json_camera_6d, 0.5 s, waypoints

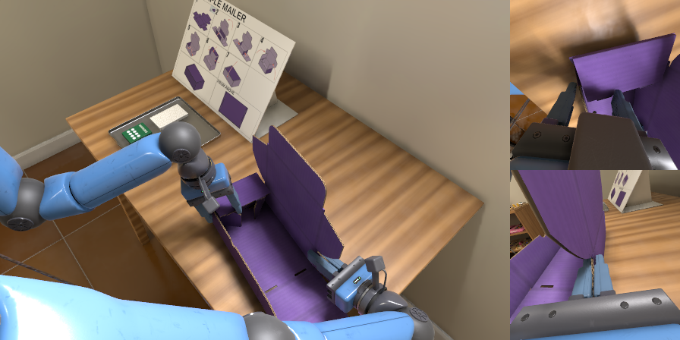R 129 180 784, -63 -43 65, 77 -49 41, 6. L -72 91 827, 28 63 72, 94 -31 -10, 59. Base. Camera 774, 0 -64 -77
{"right": {"position": [0.129, 0.180, 0.784], "rotation": [-0.141, -0.754, -0.642, 0.768, -0.493, 0.410], "gripper": 0.006}, "left": {"position": [-0.072, 0.091, 0.827], "rotation": [-0.166, -0.711, 0.684, 0.945, -0.314, -0.097], "gripper": 0.059}, "base": [0.000, 0.000, 0.000]}

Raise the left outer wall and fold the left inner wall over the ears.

{"right": {"position": [0.127, 0.178, 0.785], "rotation": [-0.142, -0.757, -0.638, 0.754, -0.500, 0.425], "gripper": 0.000}, "left": {"position": [-0.071, 0.102, 0.833], "rotation": [-0.147, -0.705, 0.694, 0.955, -0.283, -0.085], "gripper": 0.059}, "base": [0.000, 0.000, 0.000]}
